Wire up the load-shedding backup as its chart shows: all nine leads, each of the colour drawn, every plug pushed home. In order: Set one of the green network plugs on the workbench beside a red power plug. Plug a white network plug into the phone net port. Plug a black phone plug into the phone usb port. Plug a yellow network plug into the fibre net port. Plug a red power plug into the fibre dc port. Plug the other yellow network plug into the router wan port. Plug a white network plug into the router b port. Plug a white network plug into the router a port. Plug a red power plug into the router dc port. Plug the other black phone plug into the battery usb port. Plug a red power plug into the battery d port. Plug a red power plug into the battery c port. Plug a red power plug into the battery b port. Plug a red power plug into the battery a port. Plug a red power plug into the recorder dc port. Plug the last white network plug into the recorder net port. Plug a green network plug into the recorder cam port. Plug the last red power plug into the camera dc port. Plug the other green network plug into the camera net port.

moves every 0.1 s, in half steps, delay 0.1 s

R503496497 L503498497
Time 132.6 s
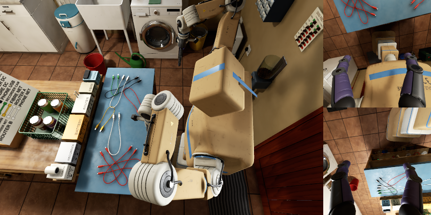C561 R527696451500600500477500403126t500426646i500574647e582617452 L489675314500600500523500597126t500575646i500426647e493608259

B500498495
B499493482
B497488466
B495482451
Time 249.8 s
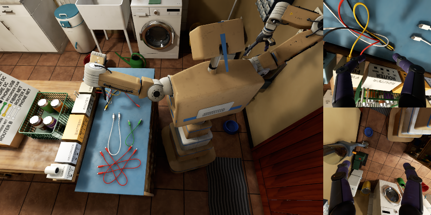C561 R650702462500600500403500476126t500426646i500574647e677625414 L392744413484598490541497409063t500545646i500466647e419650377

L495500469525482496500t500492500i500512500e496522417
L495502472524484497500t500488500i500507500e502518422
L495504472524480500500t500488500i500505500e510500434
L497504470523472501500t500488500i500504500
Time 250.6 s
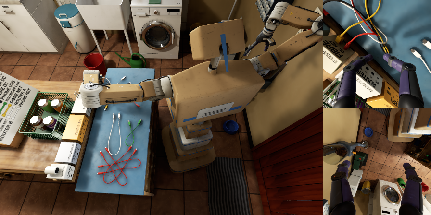C561 R650702462500600500403500476126t500426646i500574647e677624414 L390746403483598513572521434020t500522646i500485645e421652350

L506504502485472502500t500499501i500495502
L508504507480474501500i500495501e478550552
L506504505480476498500e483536559
L507502501481480497500t500501500e491510559
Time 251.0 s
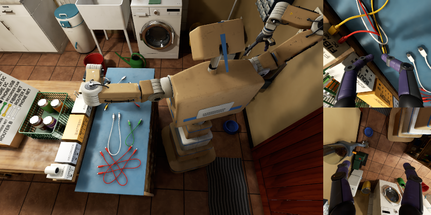C561 R650702462500600500403500476126t500426646i500574647e677624414 L391748404480598497584515448019t500519646i500483646e417659357

L507500504484482497500
L508502507484480497500e508456579
L508502509484480494500e514454590
L508502509486484495500
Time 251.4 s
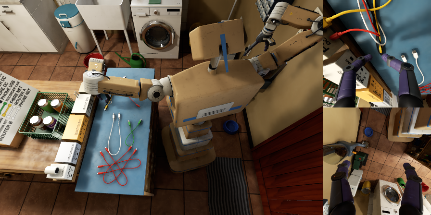C561 R650702462500600500403500476126t500426646i500574647e677625414 L392749405485597482591507460022t500520646i500481646e417656371

L505500507490488496500
L503500503493490496500
L503500500493490496500
hold
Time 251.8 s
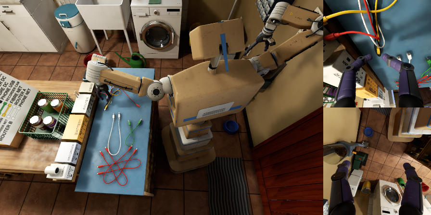C561 R650702462500600500403500476126t500426646i500574647e677625414 L393750406490596473595501468022t500520646i500481646e419653384

hold
hold
hold
L498498485503500500500
